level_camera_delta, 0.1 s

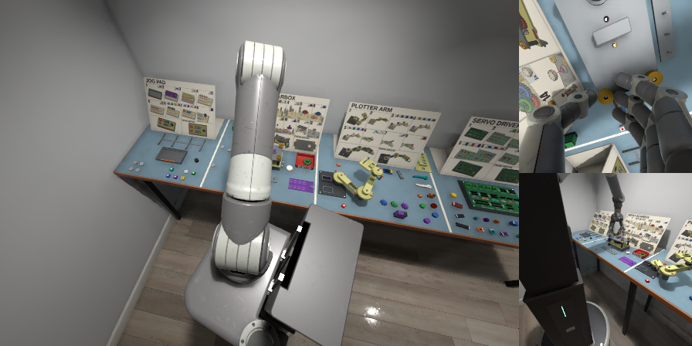R -43 757 724, -2 100 -3, -58 -3 -81, 24, tips 0 -25 176, 30 22 178, 0 22 179, -30 22 178. Base. Head -64 56. Camera 873, 0 83 56, 100 0 0

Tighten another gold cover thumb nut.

R500500501500479500483t500505500i500495500m500496500r500495500 B500500500
